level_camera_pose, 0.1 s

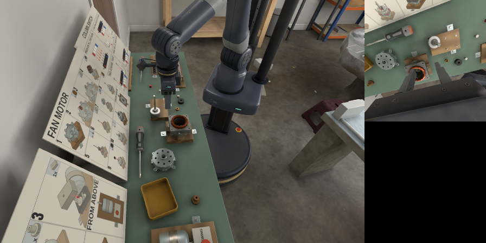R -30 508 556, 0 100 0, -14 0 99, 51. Base. Camera 652, 4 75 67, 100 -5 0
R492627389500600500486500599051 B500500500

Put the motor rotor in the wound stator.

R484623396500600500486500599030
